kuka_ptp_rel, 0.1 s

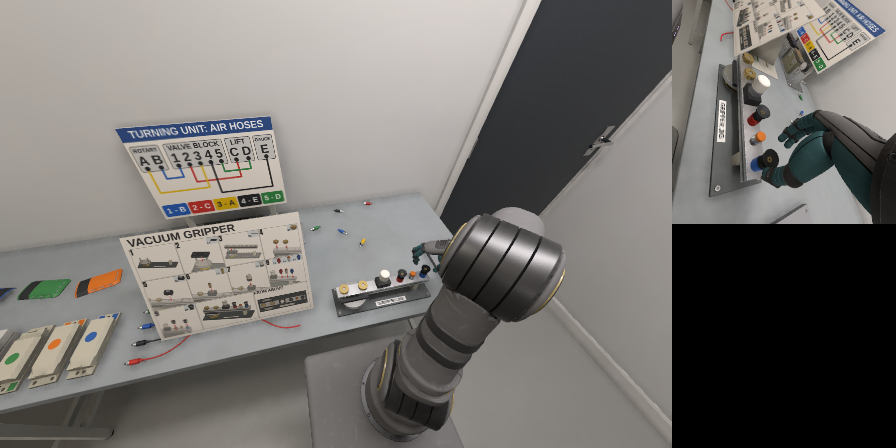R joints 31 9 -26 120 44 69 -126, 316 -189 972, 2 1 -100, 69 72 2, 41, tips 13 13 104, 18 66 105, 4 66 105. Torso joints 545. Base. Camera 18 141 1518, 68 -15 -72, -21 -98 0

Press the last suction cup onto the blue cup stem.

PTP_REL {A1 0.85, A2 -0.56, A3 -0.80, A4 -2.24, A5 -1.19, A6 2.94, A7 0.77}
GRIP(59.2)
